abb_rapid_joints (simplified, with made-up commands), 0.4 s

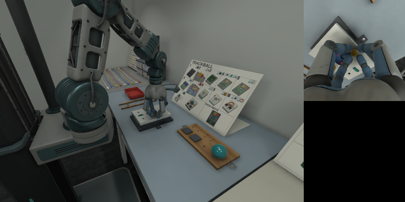R joints 80 -101 13 124 0 44 -164, 383 -48 865, -1 0 -100, -100 -9 1, 24, tips 0 -22 157, 22 0 157, 0 21 157, -21 0 157. Torso joints 551. Base. Camera 122 -572 1224, 37 81 -45, 90 -43 -2
MoveAbsJ [79.6,-100.8,13.1,123.7,-0.3,43.6,-163.6], v10, fine, tool0;
g_MoveTo 23.8;
Set_thumb [0.0,-21.5,157.1];
Set_index [21.6,0.0,157.0];
Set_middle [0.0,21.3,157.1];
Set_ring [-21.4,0.0,157.4];
Set_torso [551.2];
Set_base [0.0,0.0,0.0];

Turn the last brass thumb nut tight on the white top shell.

MoveAbsJ [79.6,-100.8,13.2,123.7,-0.3,43.5,-163.4], v10, fine, tool0;
g_MoveTo 16.9;
Set_thumb [0.0,-17.2,157.8];
Set_index [16.4,0.0,157.0];
Set_middle [0.0,18.3,157.1];
Set_ring [-16.4,0.0,157.4];
Set_base [0.1,0.0,0.0];
